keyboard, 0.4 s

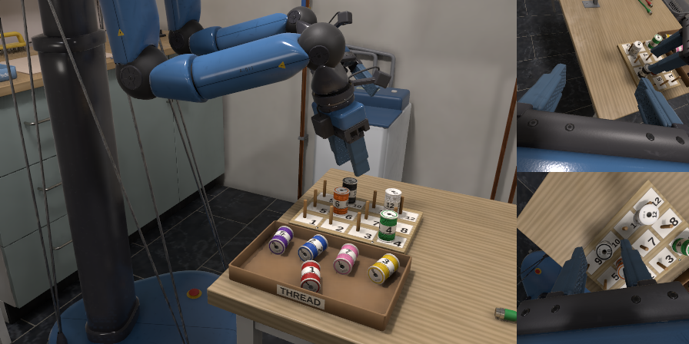R 169 332 801, 31 94 14, 42 -1 -91, 47. L 205 249 992, 48 54 -69, -81 -3 -58, 94. Base. Camera 1226, 0 40 92, 100 0 0

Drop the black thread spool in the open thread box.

R> d1 f7 w1 x5
